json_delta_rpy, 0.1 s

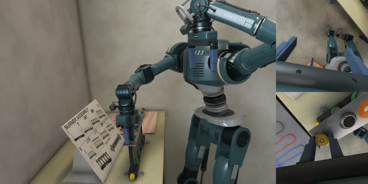R 527 116 173, 0 0 -100, -78 -63 0, 29. L 289 308 475, 1 0 -100, 0 -100 0, 110. Base. Camera 842 1045 615, -36 -90 -24, -92 39 -8

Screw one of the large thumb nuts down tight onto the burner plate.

{"right": {"rotation": {"roll": 0.0, "pitch": 0.0, "yaw": -10.3}, "grip": 0.00}}
